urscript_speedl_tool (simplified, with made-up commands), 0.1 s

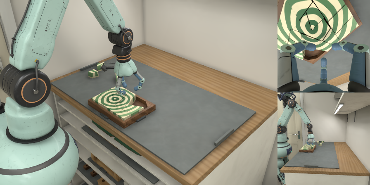R -62 638 1062, 7 100 3, 57 -6 82, 47, tips 0 -31 133, 28 15 133, -28 16 134. Base. Camera 1592, -1 52 85, 100 3 0

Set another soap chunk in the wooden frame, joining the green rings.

speedl(in_tool([0.168, 0.055, -0.028, 0.08, 0.03, 0.65]), a=5)
rq_move(170)
set_thumb([0.000, -0.009, -0.001])
set_index([0.000, 0.000, 0.000])
set_middle([0.000, 0.000, 0.000])
set_base([0.000, 0.000, 0.00])
